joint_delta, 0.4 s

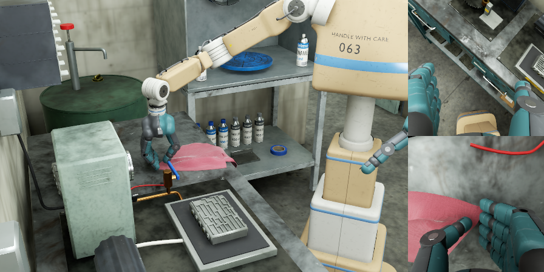R joints 2 58 74 58 -83 45, 378 -640 33, 0 0 -100, 54 -84 0, 14, tips 0 -22 181, 43 18 183, 14 18 183, -14 18 183, -43 18 183. L joints 27 10 114 20 -103 108, 595 176 248, 53 -21 -82, -6 -98 21, 156, tips 0 97 180, 43 -93 183, 14 -93 183, -14 -93 183, -43 -93 183. Torso joints 677. Camera 1656 127 837, -82 -38 -44, -41 91 -2

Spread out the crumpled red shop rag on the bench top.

R450548600540497453542t500479500i500521500m500521500r500521500l500521500 L499503501503501501500
